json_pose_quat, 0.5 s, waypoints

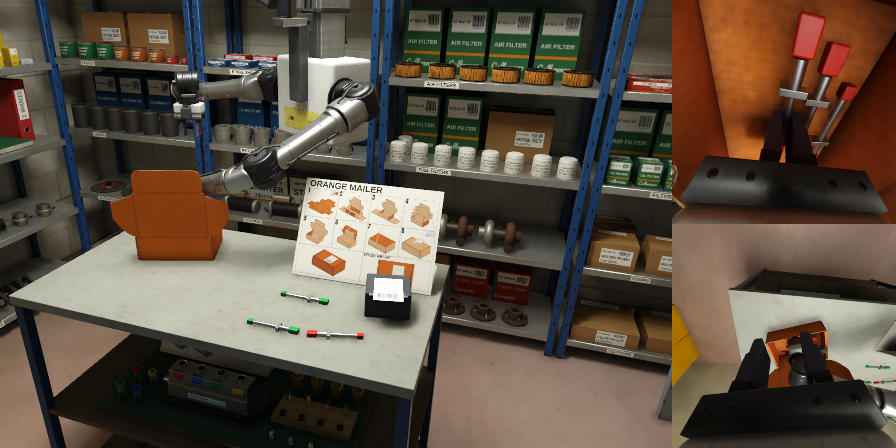R 370 -274 338, 0 0 -100, -71 71 0, 40. L 539 -92 26, 5 5 -100, 65 75 7, 9. Base. Camera 1208 1398 759, -62 -68 -39, -74 67 2
{"right": {"position": [0.370, -0.274, 0.338], "rotation": [0.000, 0.384, -0.924, 0.000], "gripper": 0.040}, "left": {"position": [0.539, -0.092, 0.026], "rotation": [0.012, 0.350, 0.936, 0.033], "gripper": 0.009}, "base": [0.000, 0.000, 0.000]}

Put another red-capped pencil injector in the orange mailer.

{"right": {"position": [0.371, -0.274, 0.338]}, "left": {"position": [0.539, -0.090, 0.020], "rotation": [0.014, 0.350, 0.936, 0.033], "gripper": 0.024}}
